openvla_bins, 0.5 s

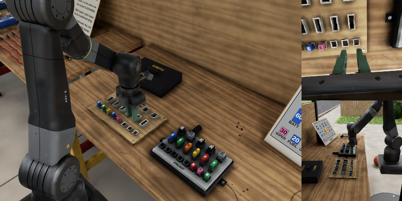R -70 57 1013, 1 77 64, 71 44 -55, 20. Base. Camera 795, -1 -77 -64

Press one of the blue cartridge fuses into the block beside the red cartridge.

68 104 181 128 128 128 46 128 128 128
